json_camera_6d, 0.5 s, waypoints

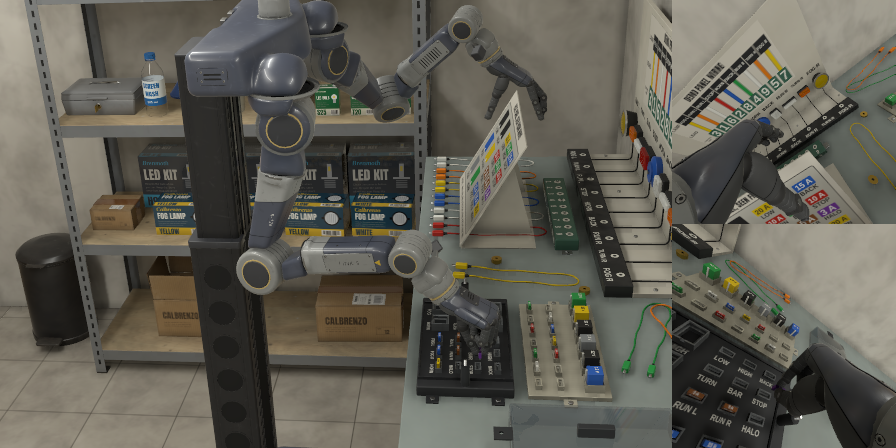R 269 233 1733, 11 90 41, 97 0 -25, 0, tips 15 39 124, 16 53 125, 6 45 63, -10 42 56, -22 42 51. L 409 -251 2129, 5 90 43, -99 -1 14, 96, tips 15 12 123, 21 -106 124, 4 -106 125, -13 -107 122, -28 -104 102. Base. Camera 1035, -5 -90 -43
{"right": {"position": [0.269, 0.233, 1.733], "rotation": [0.220, -0.429, 0.876, 0.969, -0.005, -0.246], "gripper": 0.000, "thumb": [0.015, 0.039, 0.124], "index": [0.016, 0.053, 0.125], "middle": [0.006, 0.045, 0.063], "ring": [-0.010, 0.042, 0.056], "little": [-0.022, 0.042, 0.051]}, "left": {"position": [0.409, -0.251, 2.129], "rotation": [-0.131, 0.433, -0.892, -0.990, -0.013, 0.139], "gripper": 0.096, "thumb": [0.015, 0.012, 0.123], "index": [0.021, -0.106, 0.124], "middle": [0.004, -0.106, 0.125], "ring": [-0.013, -0.107, 0.122], "little": [-0.028, -0.104, 0.102]}, "base": [0.000, 0.000, 0.000]}

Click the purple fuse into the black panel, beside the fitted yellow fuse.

{"right": {"position": [0.230, 0.245, 1.751], "rotation": [0.228, -0.429, 0.874, 0.966, -0.016, -0.259], "gripper": 0.000, "thumb": [0.017, 0.060, 0.115], "index": [0.021, 0.032, 0.115], "middle": [0.006, 0.045, 0.063], "ring": [-0.010, 0.042, 0.056], "little": [-0.022, 0.042, 0.051]}, "left": {"position": [0.409, -0.251, 2.129], "rotation": [-0.131, 0.433, -0.892, -0.990, -0.012, 0.139], "gripper": 0.096, "thumb": [0.015, 0.012, 0.123], "index": [0.021, -0.106, 0.124], "middle": [0.004, -0.106, 0.125], "ring": [-0.013, -0.107, 0.122], "little": [-0.028, -0.104, 0.102]}, "base": [0.000, 0.000, 0.000]}
